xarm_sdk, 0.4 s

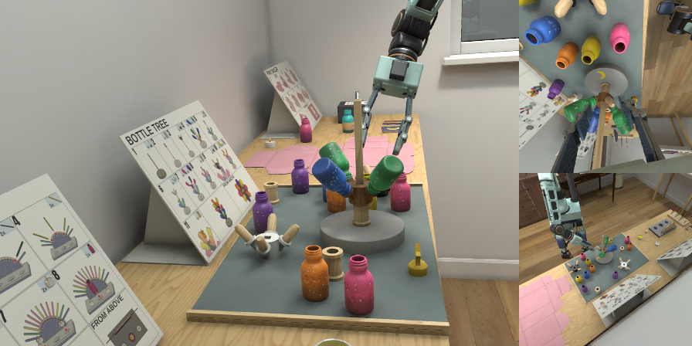R 463 179 190, 3 63 -78, -93 -27 -25, 60. Base. Camera 58 1218 458, 55 -79 -28, -83 -55 -8
arm.set_servo_cartesian([462.9, 178.5, 189.6, -162.3, 35.1, -63.5])
arm.set_gripper_position(369)
base.move(0.0, 0.0, 0.0)

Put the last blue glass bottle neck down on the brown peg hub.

arm.set_servo_cartesian([553.9, 110.5, 171.9, -172.5, 36.1, -78.4])
